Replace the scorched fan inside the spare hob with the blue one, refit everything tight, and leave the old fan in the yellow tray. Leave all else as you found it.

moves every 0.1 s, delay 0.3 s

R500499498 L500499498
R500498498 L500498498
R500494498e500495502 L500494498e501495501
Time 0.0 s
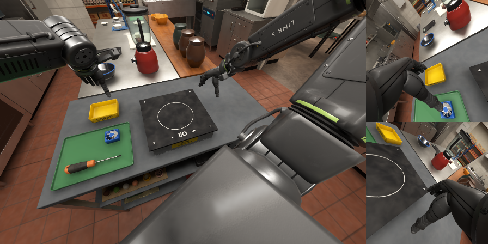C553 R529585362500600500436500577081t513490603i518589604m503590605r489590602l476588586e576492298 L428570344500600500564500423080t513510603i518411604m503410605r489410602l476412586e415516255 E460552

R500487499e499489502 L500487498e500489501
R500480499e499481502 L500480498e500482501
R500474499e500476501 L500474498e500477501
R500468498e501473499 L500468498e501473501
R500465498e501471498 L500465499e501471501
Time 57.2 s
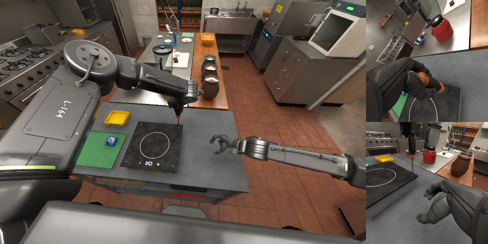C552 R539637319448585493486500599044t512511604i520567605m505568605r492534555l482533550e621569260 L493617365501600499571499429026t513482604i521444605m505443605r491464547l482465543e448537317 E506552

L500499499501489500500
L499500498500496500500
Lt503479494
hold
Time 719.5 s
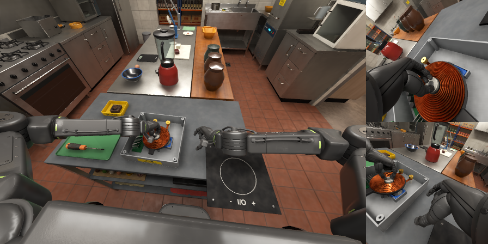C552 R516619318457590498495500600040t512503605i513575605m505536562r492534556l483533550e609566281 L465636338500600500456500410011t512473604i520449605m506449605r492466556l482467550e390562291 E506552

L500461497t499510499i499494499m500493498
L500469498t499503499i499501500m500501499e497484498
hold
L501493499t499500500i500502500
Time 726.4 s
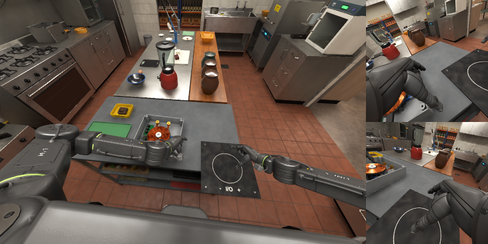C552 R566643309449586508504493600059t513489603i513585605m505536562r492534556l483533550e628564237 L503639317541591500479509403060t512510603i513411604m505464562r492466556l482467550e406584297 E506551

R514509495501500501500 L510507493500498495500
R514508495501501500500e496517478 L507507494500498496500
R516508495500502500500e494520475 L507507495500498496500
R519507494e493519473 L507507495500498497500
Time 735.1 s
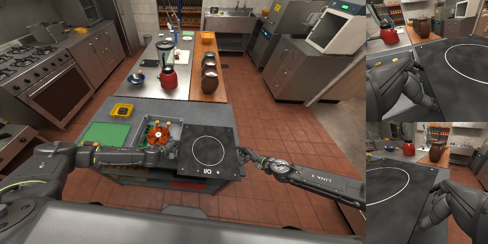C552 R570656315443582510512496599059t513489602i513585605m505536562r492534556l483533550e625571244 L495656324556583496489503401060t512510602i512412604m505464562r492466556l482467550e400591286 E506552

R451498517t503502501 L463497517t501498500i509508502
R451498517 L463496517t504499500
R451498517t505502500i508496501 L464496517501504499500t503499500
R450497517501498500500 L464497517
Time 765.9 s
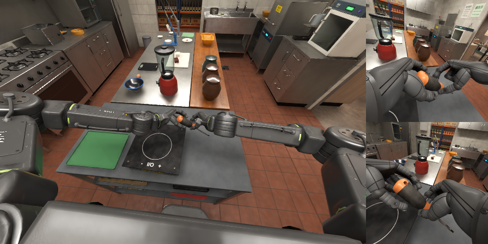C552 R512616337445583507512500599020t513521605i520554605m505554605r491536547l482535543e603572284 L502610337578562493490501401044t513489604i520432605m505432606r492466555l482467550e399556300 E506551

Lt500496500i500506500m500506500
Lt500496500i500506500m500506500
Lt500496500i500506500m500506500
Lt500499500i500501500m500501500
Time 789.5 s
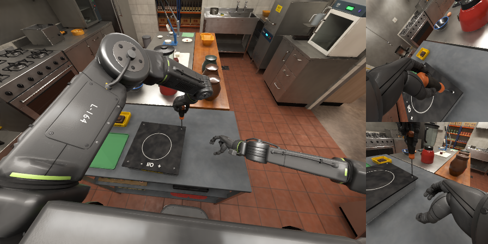C552 R539638318448585495491500600044t513511605i520568605m506568605r492534555l482533550e621572258 L499616361500600500591500460025t513481604i520443605m505443606r491464547l482465543e467533313 E506551

L498501500500532500500
L498501500500544500500
L498501500500553500500e454496504
L499501499500559500500e441509506
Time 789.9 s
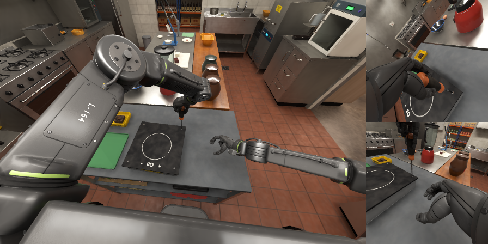C552 R539638318448585495491500600044t513511605i520568605m506568605r492534555l482533550e621572258 L499617361500600500587500451025t513481604i520443605m505443606r491464547l482465543e464534314 E506552

L499500499500561499500e432517504
L499500499500562499500e435518500
L498500499500562499500t503480494i498510497
L499500499501562499500e447514493
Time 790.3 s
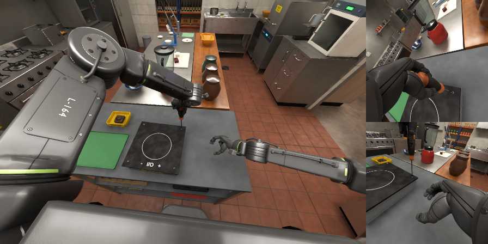C552 R539638318448585495491500600044t513511605i520568605m506568605r492534555l482533550e621572258 L498617362500600500550500413025t513481604i520443605m505443606r491464547l482465543e451532316 E506552

L499500498501561499500
L498501499500559499500e466512493
L498501499500556499500
L498500501501552499500e482518497
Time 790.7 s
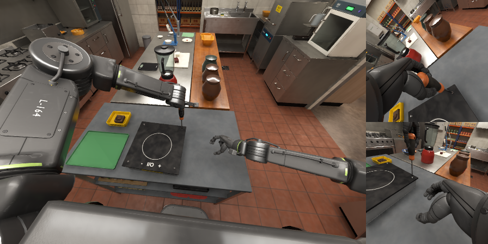C552 R539638318448585495491500600044t513511605i520568605m506568605r492534555l482533550e621572258 L499617361500600499484499401025t514481604i520443605m505443606r491464547l482465543e433536315 E506552

L499500502501550498500t500480494e482536498
L499500502501549498500
L498500501500552498500
L498500499499557498500
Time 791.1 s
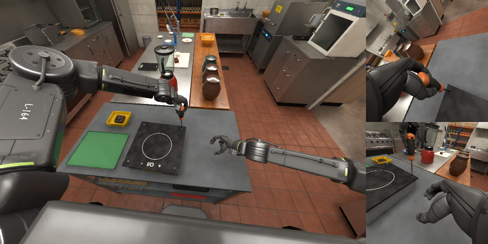C552 R539638318448585495491500600044t513511605i520568605m506568605r492534555l482533550e621572258 L499617361498600499428498430025t515481604i520443605m505443605r491464547l482465543e424539313 E506552

L499500498499561498500
L500500497499562498500e543529511
L501500497498557498500t499480495
L501500496498549498500e553507510
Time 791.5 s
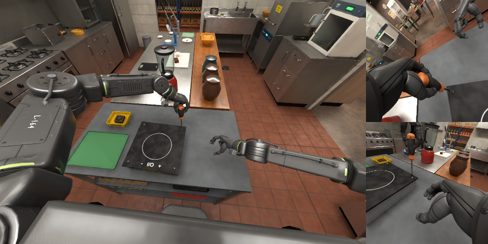C552 R539638318448585495491500600044t513511605i520568605m506568605r492534555l482533550e621572258 L498617362498600500402498479025t514481604i520443605m505443605r491464547l482465543e421553313 E506551

L501499496498534498500e541503507
Le526500504
hold
hold
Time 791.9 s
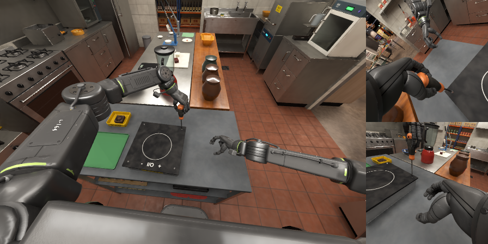C552 R539638318448585495491500600044t513511605i520568605m506568605r492534555l482533550e621572258 L498618362499600501409499541026t513481604i520443605m505443605r491464547l482465543e434561316 E506552

L499500498
hold
hold
L499496498500498500500
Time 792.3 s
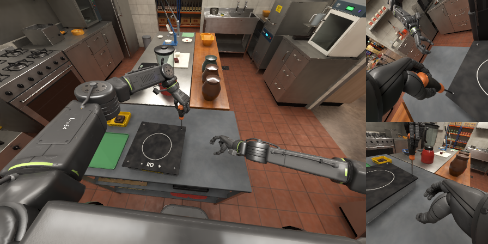C552 R539638318448585495491500600044t513511605i520568605m506568605r492534555l482533550e621572257 L499617361500600500417500556026t512481604i520443605m505443606r491464547l482465543e440560317 E506551

L499492499500495500500
L499492499500486500500
L499494498500474500500
L499497498500457500500e458487492
L499498498501443500500t502479494i499509498
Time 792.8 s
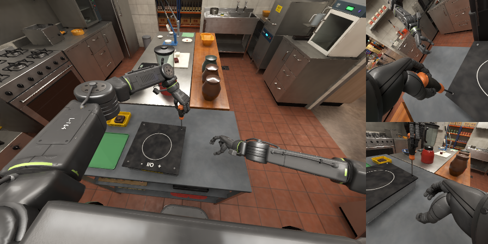C552 R539638318448585495491500600044t513511605i520568605m506568605r492534555l482533550e621572257 L498617361500600500416500554026t512481604i520443605m505443606r491464547l482465543e439560317 E506552

L498498497501436499500
L499498496501435498500e473458491
L501498496500440497500e495446495
L501498496500447497500e511443497
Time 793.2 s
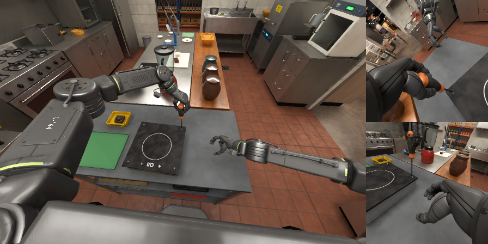C552 R539638318448585495490500600044t513511605i520568605m506568605r492534555l482533550e621572257 L499616362498600500402498517026t512481604i520443605m505443606r491464547l482465543e428556315 E506551

L501498496499452497500e513462499
L500498496499451498500e508485500
L500498497500443499500e510504504
L499497500502434499500
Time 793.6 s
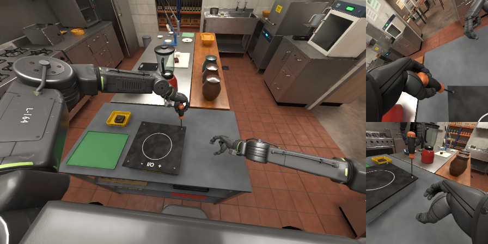C552 R539638318448585495491500600044t513511605i520568605m506568605r492534555l482533550e622572258 L499616362498600500413498451026t512481604i520443605m505442606r491464547l482465543e423540313 E506552

L500496502503428499500e531509510
L501497501503426499500e548505512
L501498500502425500500t503480494m500510496e560498510
L501498498502425501500e570492506
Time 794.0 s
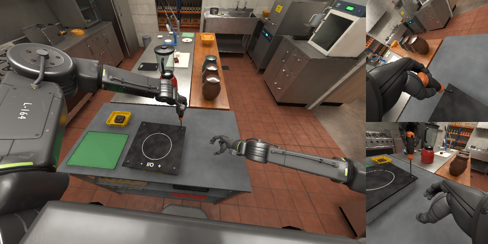C552 R539638318448585495491500600044t513511605i520568605m506568605r492534555l482533550e621572258 L498616360499600497455497411026t512481604i520443605m505442606r491464547l482465543e426537313 E506552

L500498498501425502500e577488500
L499498497501429502500e576489495
L499497497500440502500e570490491
L500497497500455501500e555492489
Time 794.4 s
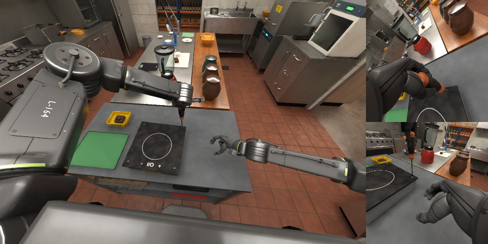C552 R539638318448585495491500600044t513511605i520568605m506568605r492534555l482533550e621572258 L499616361501600499534499406026t513481604i520443606m505442606r491464547l482465543e441537316 E506551

L500496498501472500500
hold
L499498499
hold
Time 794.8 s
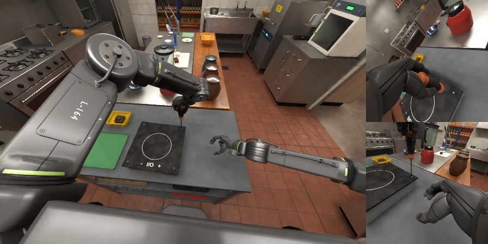C552 R539638318448585495491500600044t513511605i520568605m506568605r492534555l482533550e621572258 L498616361500600500586500449025t514481604i520443606m505442606r491464547l482465543e463533314 E506551

hold
hold
L500500499499500500500
L500500500
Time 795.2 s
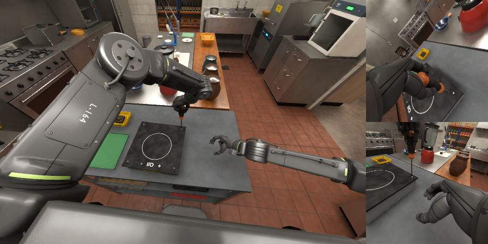C552 R539638318448585495491500600044t513511605i520568605m506568605r492534555l482533550e621572258 L499615361500600501592500460025t514481604i520443606m505442606r491464547l482465543e467533313 E506552

L499502500
L498505500500501500500
L498506499500505500500
L498505499500511500500e490506504
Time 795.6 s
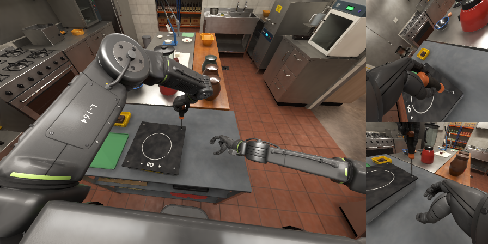C552 R539638318448585495491500600044t513511605i520568605m506568605r492534555l482533550e621572258 L499615361500600500592500460025t514481604i520443606m505442606r491464547l482465543e467533313 E506552

L498503498500521500500e481502505
L498501499500532499500
L498501499500544499500
L498501499500553500500e455495504
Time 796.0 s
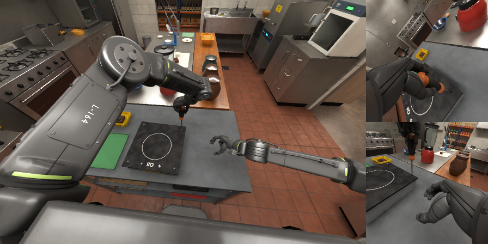C552 R539638318448585495491500600044t513511605i520568605m506568605r492534555l482533550e621572258 L499617361500600500590500456025t514481604i520443606m505442606r491464547l482465543e466534313 E506552

L499501498500559500500t500480494e441507505
L499501498500562500500e433517504
L499500498500563499500
L498500499500563499500e442514496
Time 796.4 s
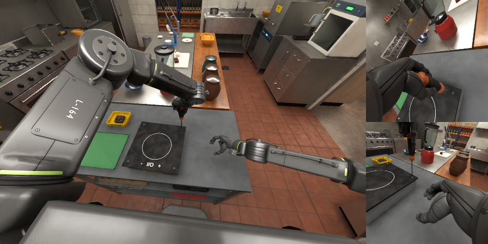C552 R539638318448585495491500600044t513511605i520568605m506568605r492534555l482533550e621572258 L498617362500600500564500423025t514481604i520443606m505443605r491464547l482465543e457532315 E506551

L499500498500563499500e446515493
L499500498500562499500
L498501498500559499500e466511493
L498501499501556499500
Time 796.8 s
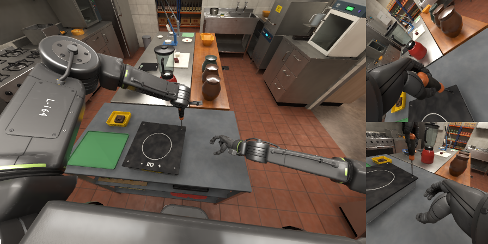C552 R539638318448585495491500600044t513511605i520568605m506568605r492534555l482533550e621572258 L499617362499600499501499400025t513481604i520443606m505442605r491464547l482465543e437535316 E506551

L498500500501553499500e483515497
L499500501501550498500
L499500502501549498500
L499500501500553498500
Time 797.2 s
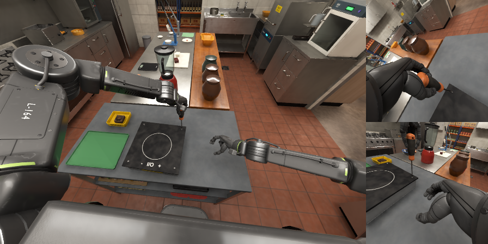C552 R539638318448585495491500600044t513511605i520568605m506568605r492534555l482533550e621572258 L499617361498600498439498421025t513481604i520443606m505442605r491464547l482465543e425538313 E506552

L499500499500558498500
L499500498499561498500
L500500497499562497500e540530510
L500500497499557497500
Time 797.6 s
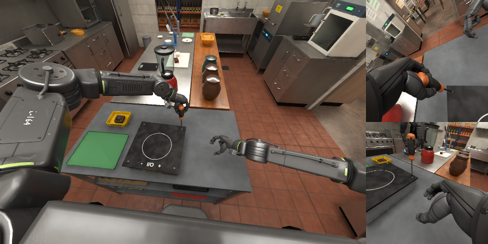C552 R539638318448585495491500600044t513511605i520568605m506568605r492534555l482533550e621572258 L499617362497600500407497464025t513481604i520443606m505442605r491464547l482465543e421548313 E506552

L501500497499550498500
L501500497499534499500
L500500497499519499500
hold
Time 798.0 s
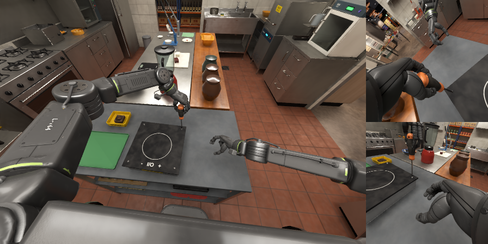C552 R539638318448585495491500600044t513511605i520568605m506568605r492534555l482533550e621571258 L498617362499600501404498529025t513481604i520443606m505442605r491464547l482465543e430559315 E506552

hold
L499500498500501500500
hold
L499499499
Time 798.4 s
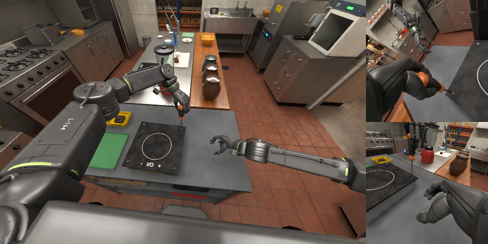C552 R539638318448585495491500600044t513511605i520568605m506568605r492534555l482533550e621571258 L499617361500600500417500555025t513481604i520443606m505442605r491464547l482465543e439561317 E506551

L499496499500499500500
L499492499500495500500e496493500
L499492498500486500500e484491498
L499494498500474500500e473490496
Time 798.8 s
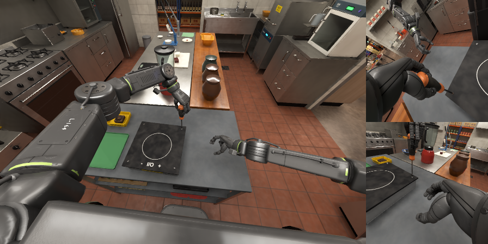C552 R539638318448585495491500600044t513511605i520568605m506568605r492534555l482533550e621571258 L499617361500600500417500556025t513481604i520443606m505442605r491464547l482465543e440561317 E506552

L499497498500457500500e459488492
L498498498501443500500
L498499498501436499500
L500498497501435498500e476455492
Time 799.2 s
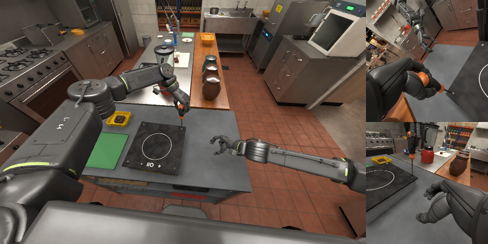C552 R539638318448585495490500600044t513511605i520568605m506568605r492534555l482533550e621572257 L499616361499600500411499545025t513481604i520443606m505442605r491464547l482465543e435559316 E506552

L502497497501440497500
L501497496500446497500
L500498496500452497500e516455498
L499499496499451498500e510486501
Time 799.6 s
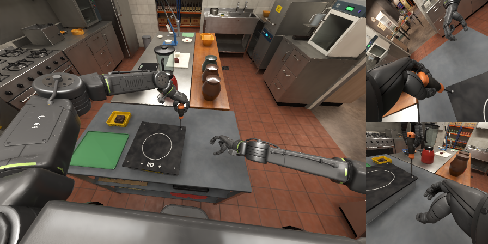C552 R539638318448585495490500600044t513511605i520568605m506568605r492534555l482533550e622572258 L499616362497600501402497481025t513481604i520443606m505442605r491464547l482465543e422550313 E506551

L499498498500443499500e508507504
L500497500501434499500
L500496502503428499500e531511510
L501496501503426499500e546505511
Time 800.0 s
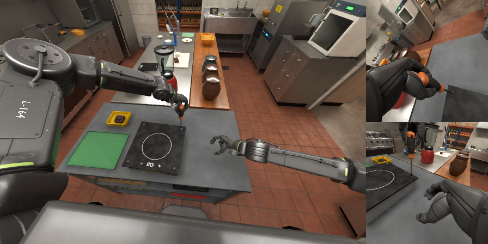C552 R539638318448585495491500600044t513511605i520568605m506568605r492534555l482533550e621571258 L498616361498600499428498431025t513481604i520443606m505442605r491464547l482465543e425535313 E506552

L501497500503425500500e559497509
L501498499502425501500e568492505
L500499498501425501500e577489500
L499498498501429501500e576490495
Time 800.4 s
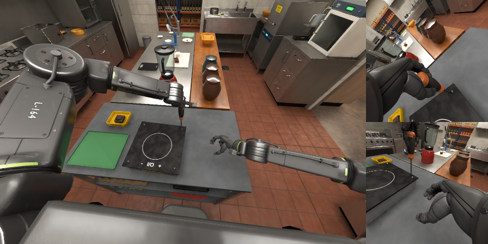C552 R539638318448585495491500600044t513511605i520568605m506568605r492534555l482533550e622571258 L499616361500600498493498400025t513481604i520443606m505442605r491464547l482465543e433538315 E506552

L500497497501440501500e568492491
L500496497501455501500e554496491
L501497498500472500500t502480494i499510497e535498492
L500497498500486500500
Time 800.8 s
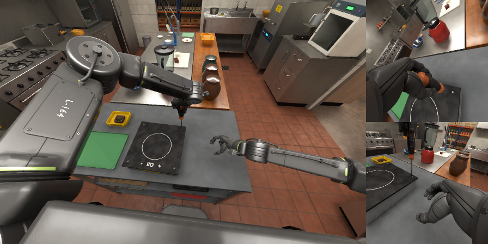C552 R539638318448585495491500600044t513511605i520568605m506568605r492534555l482533550e621571258 L498616361501600499568499427025t513481604i520443606m505442605r491464547l482465543e454535316 E506552

hold
hold
hold
hold
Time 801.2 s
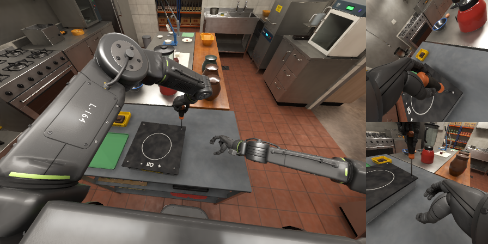C552 R539638318448585495491500600044t513511605i520568605m506568605r492534555l482533550e621571258 L499615361500600500591500459025t513481604i521443605m505442605r491464547l482465543e467533313 E506551

L499500499
L499501500
L498503500
L498505499500501500500
L498505499500505500500e496507503
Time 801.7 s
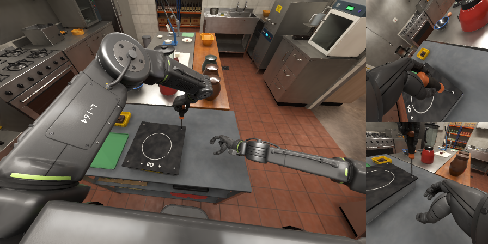C552 R539638318448585495491500600044t513511605i520568605m506568605r492534555l482533550e621571258 L499615361500600500592500460025t513481604i521443605m505442605r491464547l482465543e468533313 E506551

L499504499500510500500e490508505
L498503499500521500500e481502505
L498502499500532500500
L497501499500544500500t503480495
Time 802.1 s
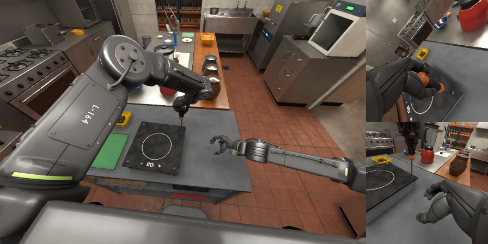C552 R539638318448585495491500600044t513511605i520568605m506568605r492534555l482533550e621571258 L499617361500600499591500458025t513481604i521443605m505442605r491464547l482465543e467534313 E506552

L498501498500553499500e454497505
L498501498500559499500e440508506
L499501498500562499500e432516504
L498500499500562499500e435518500
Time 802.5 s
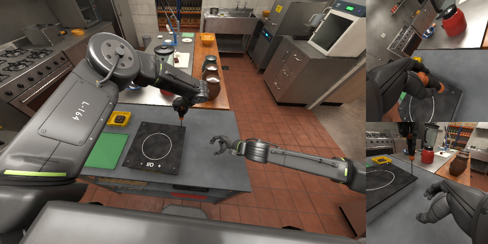C552 R539638318448585495491500600044t513511605i520568605m506568605r492534555l482533550e621572258 L498618362499600500575500433025t513481604i521443605m505442605r491464547l482465543e460532315 E506551

L498501499501562499500
L499501499501562499500e447514493
L499501498501562499500
L498501498500560499500e466511493
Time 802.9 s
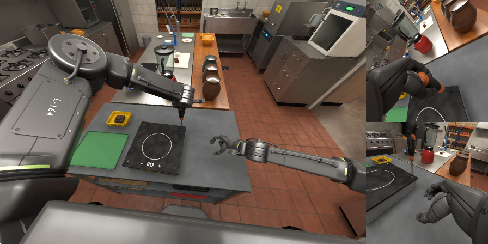C552 R539638318448585495491500600044t513511605i520568605m506568605r492534555l482533550e621572258 L499617362499600499518499402025t514481604i521443605m505443605r491464547l482465543e441535316 E506551

L498501499500557499500
L498500501501553499500e482518497
L499500502502550498500e482536498
L499500502501549498500
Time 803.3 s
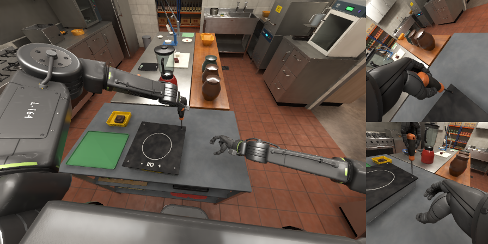C552 R539638318448585495491500600044t513511605i520568605m506568605r492534555l482533550e621572258 L499618361499600499452498412025t514481604i521443605m505443605r491464547l482465543e427538314 E506551

L499500501500553498500t500479494m499508498
L499500499500558498500
L499500498499561497500
L500501498499562497500e542528510
